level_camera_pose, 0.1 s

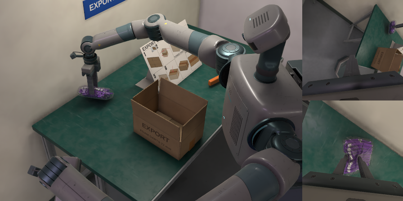R -299 1101 1402, -1 100 -5, 24 5 97, 43. L -225 914 655, 4 88 47, 8 -47 88, 0. Base. Camera 1204, 0 64 77, 100 0 0
R425775600499600495524505597043 L444729414504588547508453588000 B500500500

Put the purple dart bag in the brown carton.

R425766598504598519519481596040
